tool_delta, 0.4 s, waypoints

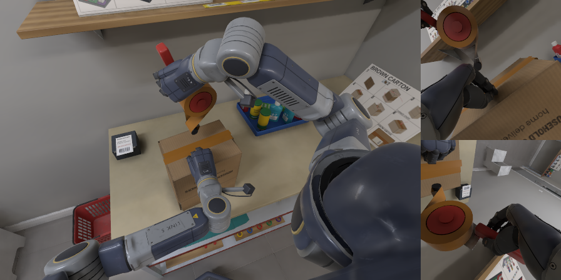R -83 289 443, -25 37 89, -77 48 -42, 16, tips 16 31 124, 20 63 125, 5 61 123, -12 57 121, -27 64 108. L -24 556 384, -16 76 63, 19 65 -74, 0, tips 11 -49 121, 21 -50 126, 3 -54 127, -12 -47 122, -28 -49 109. Base. Head -29 50. Camera 830, 0 77 64, 100 0 0

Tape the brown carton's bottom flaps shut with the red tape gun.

R547406527497502506485t493534484i500479491m499491496r501494498l500500500 L500503504499500500500t504500501i500505499m500504498r500501500 B500500500
